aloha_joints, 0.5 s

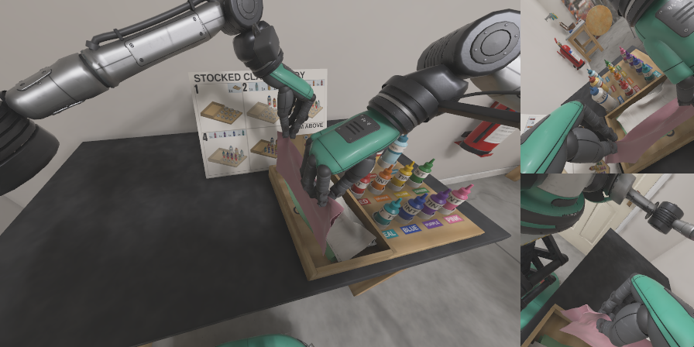R joints 93 75 -58 131 125 -78 -37, 342 -149 177, 1 1 -100, -9 100 1, 0, tips 15 35 124, 20 49 125, 4 47 125, -13 47 122, -28 49 110. L joints 108 10 -76 74 104 -71 -20, 515 -137 200, 0 0 -100, -8 100 0, 0, tips 15 -39 126, 23 -52 126, 4 -51 126, -12 -47 122, -28 -49 109. Torso joints 173. Base. Head -9 31. Camera 183 -14 399, 71 -13 -69, -15 -99 3
[1.893, 0.169, -1.318, 1.291, 1.815, -1.247, -0.355, 0.00, 0.015, -0.039, 0.126, 0.023, -0.052, 0.126, 0.004, -0.051, 0.126, -0.012, -0.047, 0.122, -0.028, -0.049, 0.109, 1.618, 1.311, -1.018, 2.284, 2.185, -1.358, -0.646, 0.00, 0.015, 0.035, 0.124, 0.020, 0.049, 0.125, 0.004, 0.047, 0.125, -0.013, 0.047, 0.122, -0.028, 0.049, 0.110, 0.173, 0.000, 0.000, 0.000, -0.152, 0.549]

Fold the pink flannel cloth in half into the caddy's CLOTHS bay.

[1.890, 0.148, -1.320, 1.274, 1.805, -1.239, -0.353, 0.00, 0.017, -0.063, 0.117, 0.020, -0.040, 0.122, 0.005, -0.044, 0.122, -0.012, -0.047, 0.122, -0.028, -0.049, 0.109, 1.609, 1.332, -1.015, 2.279, 2.191, -1.366, -0.671, 0.00, 0.016, 0.052, 0.118, 0.020, 0.040, 0.122, 0.004, 0.043, 0.123, -0.013, 0.047, 0.122, -0.028, 0.050, 0.110, 0.173, 0.000, 0.000, 0.000, -0.152, 0.550]
